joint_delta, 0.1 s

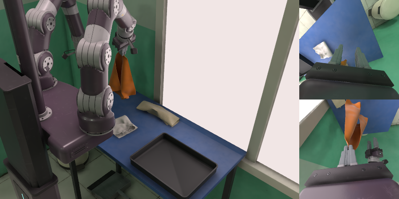R joints -30 8 22 99 35 27 -84, 438 93 376, 27 45 -85, -96 12 -24, 2. L joints 21 24 19 120 16 18 -80, 350 282 195, 1 -9 -100, 70 72 -6, 39. Torso joints 808. Base. Camera -444 -913 1041, 60 56 -58, 69 -72 1

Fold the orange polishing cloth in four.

R500500500500500500500503 B500500500
